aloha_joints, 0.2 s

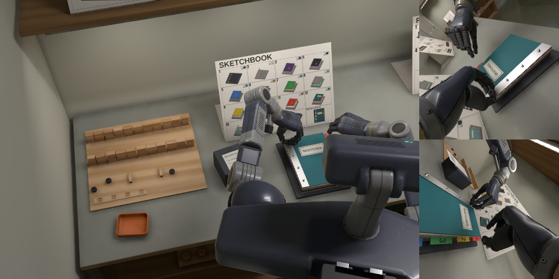R joints 2 48 -19 42 78 -61 -98, 659 27 97, 38 41 -83, 4 89 45, 9, tips 15 30 124, 15 64 126, 6 44 74, -10 40 66, -21 39 60. L joints 15 56 -18 37 52 -86 -81, 626 178 64, 0 0 -100, -24 97 0, 12, tips 16 -33 124, 24 -61 125, 6 -60 124, -10 -43 56, -22 -42 51. Torso joints 602. Base. Camera -494 141 1422, 61 18 -77, 23 -97 -4
[0.258, 0.985, -0.316, 0.653, 0.902, -1.494, -1.407, 0.13, 0.016, -0.033, 0.124, 0.024, -0.061, 0.125, 0.006, -0.060, 0.124, -0.010, -0.043, 0.056, -0.022, -0.042, 0.051, 0.031, 0.846, -0.331, 0.737, 1.365, -1.057, -1.714, 0.10, 0.015, 0.030, 0.124, 0.015, 0.064, 0.126, 0.006, 0.044, 0.074, -0.010, 0.040, 0.066, -0.021, 0.039, 0.060, 0.602, 0.000, 0.000, 0.000]

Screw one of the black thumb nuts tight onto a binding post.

[0.256, 0.986, -0.317, 0.649, 0.900, -1.493, -1.409, 0.00, 0.017, -0.043, 0.121, 0.023, -0.054, 0.123, 0.006, -0.057, 0.124, -0.011, -0.043, 0.056, -0.021, -0.041, 0.051, 0.031, 0.847, -0.331, 0.736, 1.366, -1.058, -1.714, 0.09, 0.015, 0.030, 0.124, 0.016, 0.064, 0.126, 0.006, 0.044, 0.074, -0.010, 0.040, 0.066, -0.021, 0.039, 0.060, 0.602, 0.000, 0.000, 0.000]
